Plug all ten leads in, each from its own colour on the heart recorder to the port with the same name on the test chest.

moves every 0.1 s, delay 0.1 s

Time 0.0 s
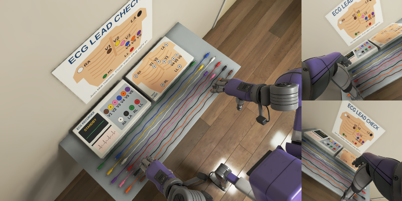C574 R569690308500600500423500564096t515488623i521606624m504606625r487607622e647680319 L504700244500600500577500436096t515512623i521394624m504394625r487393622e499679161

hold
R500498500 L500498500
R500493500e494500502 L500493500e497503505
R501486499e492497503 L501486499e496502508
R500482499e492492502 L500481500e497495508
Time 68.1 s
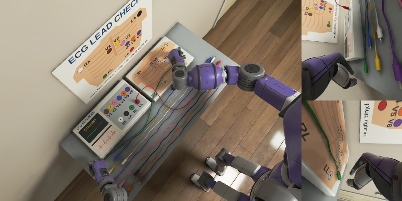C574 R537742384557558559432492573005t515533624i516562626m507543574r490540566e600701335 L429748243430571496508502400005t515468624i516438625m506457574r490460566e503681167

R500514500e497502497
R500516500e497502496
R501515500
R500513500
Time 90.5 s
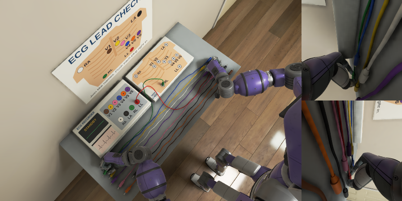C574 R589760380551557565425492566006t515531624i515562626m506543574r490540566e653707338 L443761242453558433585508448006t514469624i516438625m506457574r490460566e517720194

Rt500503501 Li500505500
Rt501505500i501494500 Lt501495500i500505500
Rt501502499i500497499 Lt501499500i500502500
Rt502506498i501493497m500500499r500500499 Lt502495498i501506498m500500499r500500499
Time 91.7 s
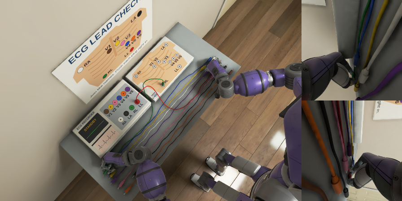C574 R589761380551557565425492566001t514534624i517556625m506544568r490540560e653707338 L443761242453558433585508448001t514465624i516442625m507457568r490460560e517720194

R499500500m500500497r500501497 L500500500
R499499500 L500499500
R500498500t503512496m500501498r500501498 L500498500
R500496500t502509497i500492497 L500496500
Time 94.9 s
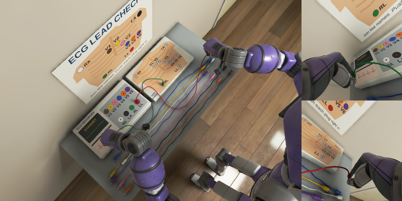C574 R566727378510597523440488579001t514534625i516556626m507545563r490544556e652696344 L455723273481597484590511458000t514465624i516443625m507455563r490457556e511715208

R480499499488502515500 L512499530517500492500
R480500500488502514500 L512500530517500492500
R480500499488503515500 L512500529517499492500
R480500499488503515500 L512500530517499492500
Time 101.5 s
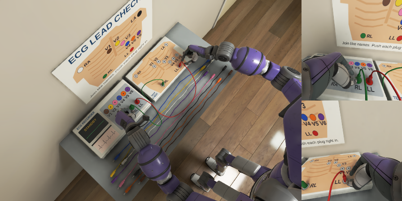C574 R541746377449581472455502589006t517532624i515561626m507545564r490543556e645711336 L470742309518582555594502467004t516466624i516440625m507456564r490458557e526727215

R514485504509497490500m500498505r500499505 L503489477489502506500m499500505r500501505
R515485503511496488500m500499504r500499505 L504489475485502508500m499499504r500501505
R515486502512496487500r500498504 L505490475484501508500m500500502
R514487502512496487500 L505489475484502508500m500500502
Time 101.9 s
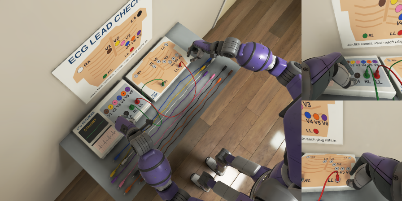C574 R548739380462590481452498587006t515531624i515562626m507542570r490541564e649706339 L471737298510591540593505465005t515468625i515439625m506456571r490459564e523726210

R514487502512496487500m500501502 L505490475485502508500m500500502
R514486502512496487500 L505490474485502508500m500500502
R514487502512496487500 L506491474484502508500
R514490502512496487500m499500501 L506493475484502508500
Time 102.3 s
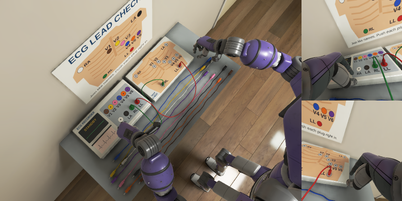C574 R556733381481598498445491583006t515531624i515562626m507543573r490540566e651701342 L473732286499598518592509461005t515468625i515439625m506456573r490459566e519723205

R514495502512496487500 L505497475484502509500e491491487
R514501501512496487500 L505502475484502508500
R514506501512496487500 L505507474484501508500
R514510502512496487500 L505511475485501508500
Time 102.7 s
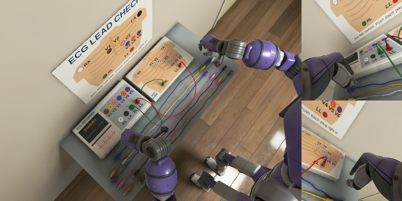C574 R563731383500599516438487578006t515531624i515562626m506543574r490540566e652697343 L475731274486599495589511456005t515468625i515439625m506456574r490459566e516720199

R515512502512496487500 L506513474484502508500
R515512501512496487500e504498500 L506512474484502508500
R515513501512497487500 L505512474484502509500
R515513502513497487500 L505513474484502509500
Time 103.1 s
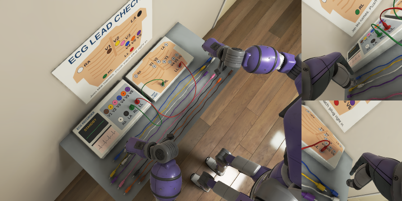C574 R570735384517592534431486571006t515531624i515562626m506543574r490540566e654697343 L477735262473592473587511452005t515468625i515439625m506456574r490459566e516719192

R515513502512496487500 L505512474485501508500
R514512502512496487500 L506513474485501508500
R514513502512496487500 L506513476485502508500
R514515501512496487500 L505515476484502508500
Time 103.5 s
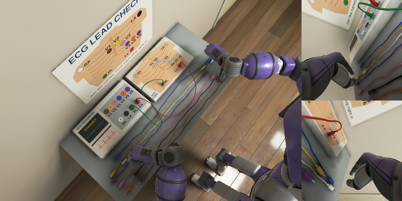C574 R577740386532579552425487565006t515531624i515562626m506543574r490540566e655698342 L479740249460579454584511447005t515468625i515439625m506456574r490459566e516718185

R511516501511497489500 L504516483486501508500
R506518500510497489500 L503517489487501507500
R502515500508498492500 L501514495491501505500
R501510500505499495500 L500510499494500503500e500501503
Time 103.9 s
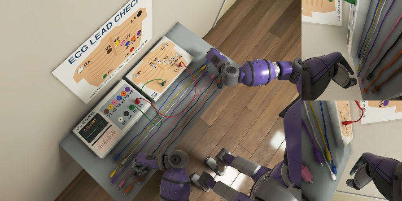C574 R582746387541563566420491559006t515531624i515562626m506543574r490540566e655702340 L480746241451562439582509443005t515468625i515439625m506456574r490459566e518718181

R500505499 L501506500
hold
hold
L500500500
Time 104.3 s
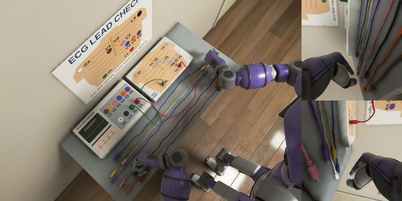C574 R582749387543558569419492558006t515531624i515562626m506543574r490540566e654703340 L480749240449557436581508442005t515468625i515439625m506456574r490459566e518719182

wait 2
R500504498
R500509495500501500500
R499513493500502500500
R498514493501502500500
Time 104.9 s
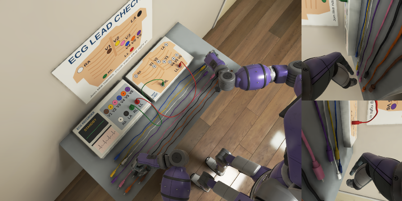C574 R582751385544558569419492559006t515531624i515562626m506543574r490540566e654704339 L480749240449558436581508442005t515468625i515439625m506456574r490459566e518719182

R499514495501502500500
R500512498
R501509500e497501501
R501507502
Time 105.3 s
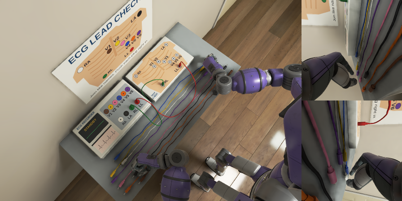C574 R582757384546557568421492560006t515531624i515562626m506543574r490540566e652708337 L480749240449558436581508442005t515468625i515439625m506456574r490459566e518719182

R501505504
R501505505
R500505505i500501500
R498505505499500499500
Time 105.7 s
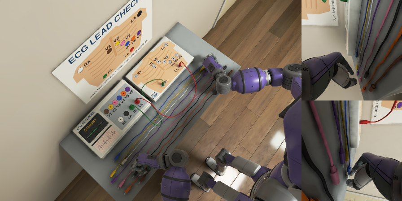C574 R582758385546557569421491560005t515531624i516560625m506543574r490540566e651708338 L480749240449558436581508442005t515468625i515439625m506456574r490459566e518719182

hold
R500506502i500504500
Ri500501500
hold
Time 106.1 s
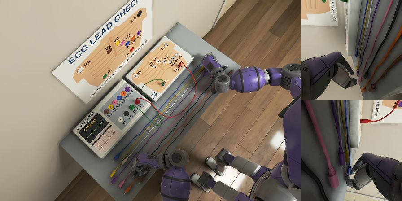C574 R581759387546557569421491560008t515531624i515565626m506543574r490540566e650708338 L480749240449558436581508442005t515468625i515439625m506456574r490459566e518719182

Ri501497500
Ri501496499
Ri501495499
Ri501495499
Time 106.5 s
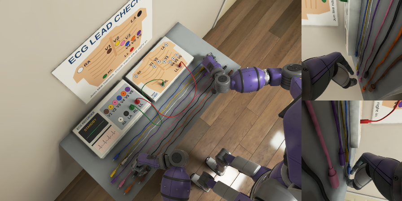C574 R581759386546557569421491560008t515531624i515565626m506543574r490540566e650708338 L480749240449558436581508442005t515468625i515439625m506456574r490459566e518719182

R502503500i501494499
R502500499
R501495499i501493499
R501490500
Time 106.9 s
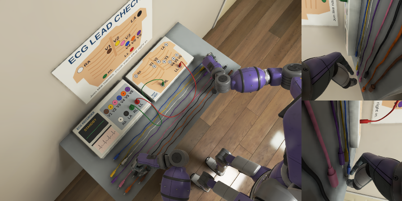C574 R582758386546557568421492560006t515531624i515562625m506543574r490540566e651708338 L480749240449558436581508442005t515468625i515439625m506456574r490459566e518719182

R500485501i500499500
R500486500i500502500
R500490500i500503500
R500495500
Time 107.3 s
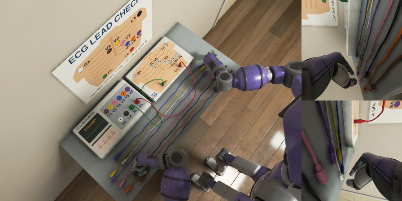C574 R582753386546557568421492560005t515531624i516559625m506543574r490540566e652706339 L480749240449558436581508442005t515468625i515439625m506456574r490459566e518719182

hold
hold
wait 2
R500502499 L500504500500502500500
R500505498 L499508499500503500500
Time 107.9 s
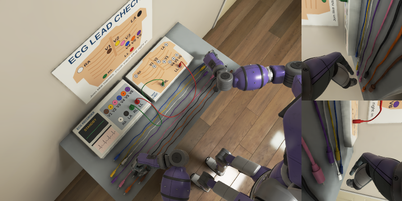C574 R582752386546557568421492560005t515531624i516561625m506543574r490540566e652706339 L480749240449558436581508442005t515468625i515439625m506456574r490459566e518719182

R501508497 L499513498500505500500
R501510497 L499516498500506500500
R501511498 L499517498500505500500
R500511499 L499515499500503500500
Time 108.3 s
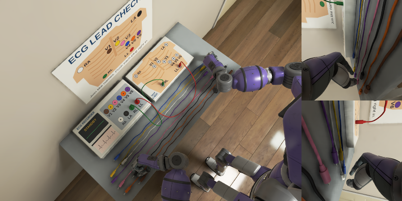C574 R582755385546557568421492560005t515531624i516561625m506543574r490540566e652707338 L480754240445557440577508437005t515468625i515439625m506456574r490459566e519719179

R500510499 L499512499500502500500
R500510500 L500511500
R500509500 L500508500
R500509500i500501501 L500505501
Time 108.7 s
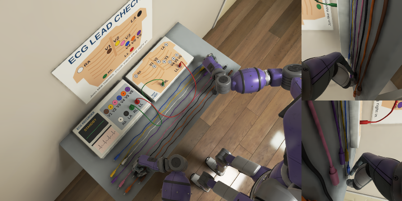C574 R582758385546557569421491560006t515531624i515561625m506543574r490540566e651709337 L479760239443557441575508434005t515468625i515439625m506456574r490459566e520719178

R500509500 Lt501501500
hold
R501508499 Lt503501500
Ri501494499 Lt504501500
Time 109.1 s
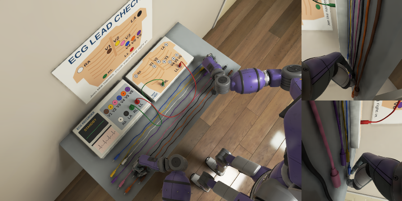C574 R581759386546556569421490560008t515532624i515567627m506543574r490540566e650709337 L480761240443557441575508434005t512468624i515439625m506456574r490459566e521720178

Ri501493499 Lt505501500
Ri501492498
Ri502491498 Lt505501501
R502504498497500499500i502490498 L500501500t506501501
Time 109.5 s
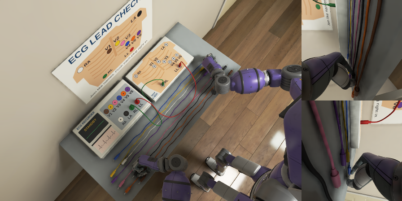C574 R581759386546556569421490560008t515531624i514567627m506543574r490540566e650709337 L479761240443557441575508434005t513468624i515439625m506456574r490459566e521720178

R502501497
R503501494i502489497 Lt507501501
R504502492497500498500i502490497
R503505494 Lt507502501
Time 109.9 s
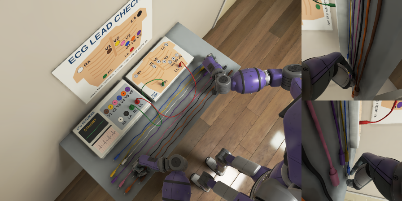C574 R582758385546557568421491560006t515531624i515561625m506543574r490540566e651709337 L479761240443557441575508434005t513468624i515439625m506456574r490459566e521720178

R502505500i500499500
R501507503i500501500 Lt508502501
R501507505i500501500
R499504506i499503501
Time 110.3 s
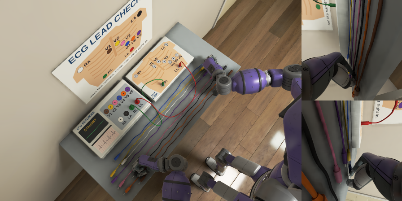C574 R583760383546558567421493560004t515531624i516557624m506543574r490540566e652709337 L479761240443557441575508434005t514468624i515439625m506456574r490459566e521720178

R497502506i499504501 Lt508502500
R497501504i499504501e496498502
Rt503501501 Lt508502500
hold
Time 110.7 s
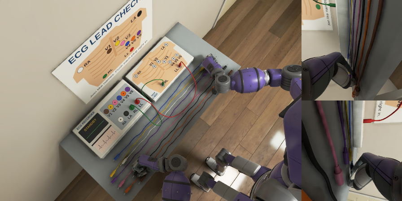C574 R582761386547558567421494561006t513531624i516560625m506543574r490540566e650709337 L479760240443557441575508434005t514468624i515439625m506456574r490459566e521719178

hold
Rt504502500 Lt508501501
hold
Rt505501500 Lt509502501
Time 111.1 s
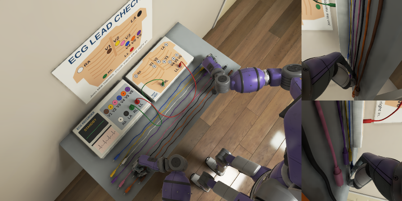C574 R582761386547558567421494561006t513531625i515561625m506543574r490540566e650709337 L479760240443557441575508434006t514468624i515439625m506456574r490459566e521719178

R500497501
R500492500 Lt509502500
R499485500t504501499
R499480501t499500499
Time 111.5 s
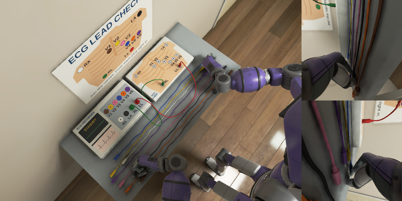C574 R582759386547558567421494560005t517532625i515561625m506543574r490540566e651708338 L479760240443557441575508434006t514468624i515439625m506456574r490459566e521719178

R500481501500501500500t497500500
R500488500t497499500
R500493500 Lt509501501
hold
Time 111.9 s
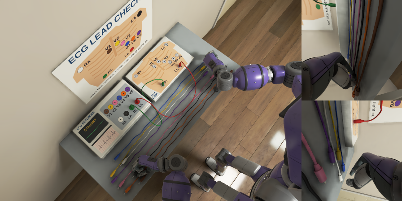C574 R582752386547558567421494561005t516532624i515561625m506543574r490540566e652706339 L479760240443557441575508434006t515468624i515439625m506456574r490459566e521719178

Lt510501501
hold
hold
R500504500500501500500
R501509499501503500500
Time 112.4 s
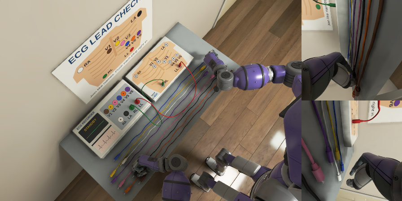C574 R582751386547558566421494561005t515532624i515561625m506543574r490540566e652705339 L479760240443557441575508434005t515468625i515439625m506456574r490459566e521719178

R501514498501504501500 Lt510501500
R501516499501504501500
R501515500501503500500
R500512500
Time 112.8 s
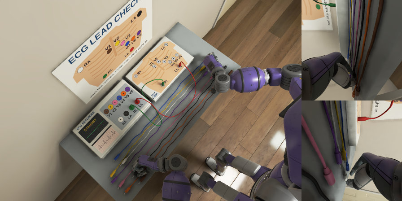C574 R583757385550558564425492565005t515532624i515561625m506543574r490540566e650709337 L479760240443557441575508434006t515468625i515439625m506456574r490459566e521719178

R499509500
R499506499 Lt510501500
hold
R500501500
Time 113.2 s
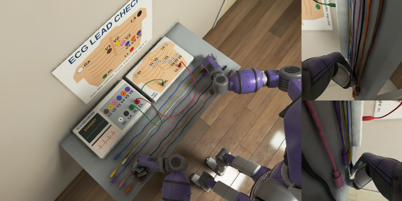C574 R583760385551557564425492566005t515532624i515561625m506543574r490540566e649711336 L479760239443557441575508434006t515468624i515439625m506456574r490459566e521719178

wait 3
L501502500
Rt501499501
hold
hold
Rt502499500
Rt501504500i500498500 Lt505499500i501503500
Rt501506500i501496501 Lt501496500i501505500
Lt500496500i500505500
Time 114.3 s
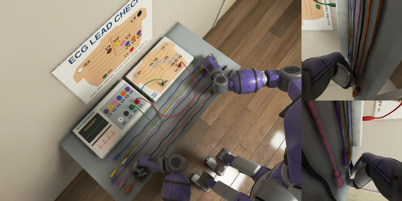C574 R583760385551557564425492566004t514533625i516560625m506543574r490540566e649711336 L479760239443557441575508434004t515468624i516440626m506456574r490459566e521719178

Rt501506500i500497500 L500502501t500496500i500505500
Rt501505499i500495498 Lt502497499
Rt501509497i501491496m501500497r500501498 Lt502492498i501509497m500500499r500500499
Rt501505498i501494498r500500497 Lt503487496i502513495m500500497r500500497
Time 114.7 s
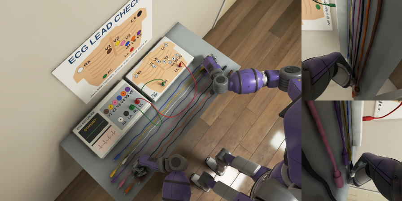C574 R583760385551557564425492566000t514536625i516559626m506543574r490540566e649711336 L479761240443557441575508434002t513466624i516443626m506456574r490459566e521720178

Rm500500497 Lt503486496i502514495
Rm500500497r500500497 Lm500500497r500500497
Rm500500497 Lm500500497r500500497
Lm500500497
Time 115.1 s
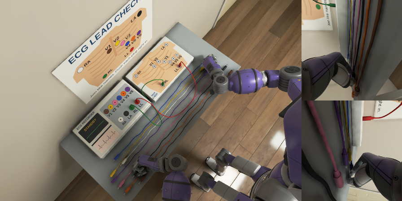C574 R583760385551557564425492566000t514536625i516558626m506544570r490540562e649711336 L479761240443557441575508434000t513465624i516444626m506456570r490459562e521719178

Rm500500498r500501498 Lm500500497r500500497
hold
Rt502508498i501493498 Lt503485495i503516494m500500497r500499497
R500500500t502512496i502489496m500501498r500501498 L500500500t504477491i504523489m500500497
R500499500m500500497r500501498 L500499500t505474490i505526488m500500497r500499498
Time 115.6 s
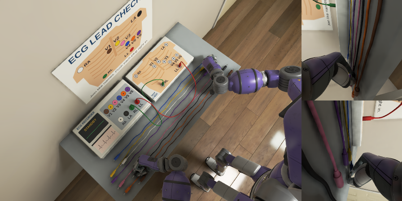C574 R583760385551557564425492566000t514536625i516558626m507544568r490541560e649711336 L479761240443557441575508434000t513465624i516444626m507456567r490459559e521719178

R500497500t502513496i502488496m500500497r500501498 L500498500i505526487m500499498r500499499
R500496500m500500497r500501498 L500496500m500499498r500499499
R500492500e500494504 L500492500
R500490500 L500490500
